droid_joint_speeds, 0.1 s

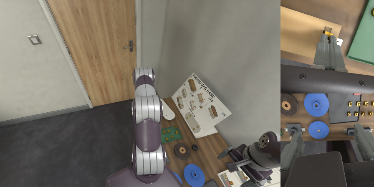R joints -37 18 4 111 0 47 37, 349 33 341, 0 0 -100, 0 -100 0, 94. L joints 68 45 32 97 88 16 22, 254 501 72, 29 -1 -96, -5 -100 0, 3. Torso joints 854. Base. Head 65 46. Camera -24 76 890, 29 62 -72, 90 -43 0

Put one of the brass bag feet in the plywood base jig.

[0.00, 0.00, 0.00, 0.00, 0.00, 0.00, 0.00, 0.00, -0.06, -0.12, 0.29, -0.16, 0.36, -0.02, -0.16, 1.00, 0.000, 0.000, 0.000, 0.00, 0.00, 0.00]
